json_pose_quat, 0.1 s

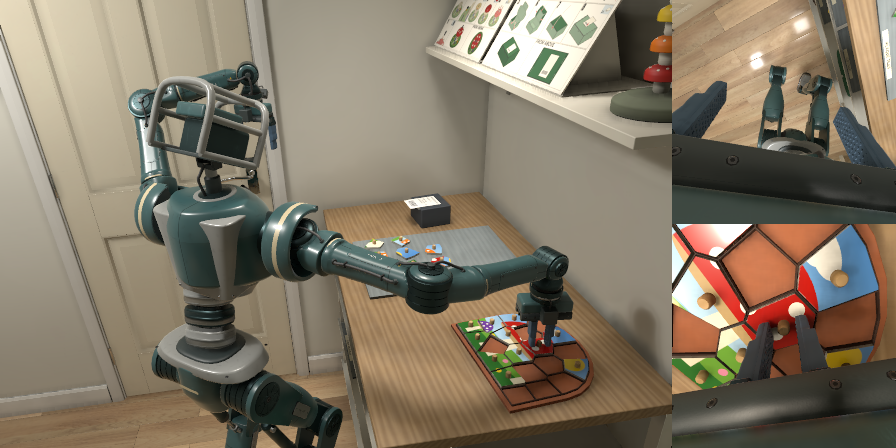R 266 -720 33, -1 -1 -100, 48 -87 0, 24. L 386 158 388, 0 0 -100, 0 -100 0, 110. Base. Camera -760 -851 834, 75 49 -44, 52 -85 -7
{"right": {"position": [0.266, -0.720, 0.033], "rotation": [0.001, 0.968, 0.250, -0.005], "gripper": 0.024}, "left": {"position": [0.386, 0.158, 0.388], "rotation": [0.001, 1.000, 0.001, 0.000], "gripper": 0.110}, "base": [0.000, 0.000, 0.000]}

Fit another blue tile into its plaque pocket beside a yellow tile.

{"right": {"position": [0.266, -0.718, 0.040]}, "left": {"position": [0.385, 0.158, 0.389]}}
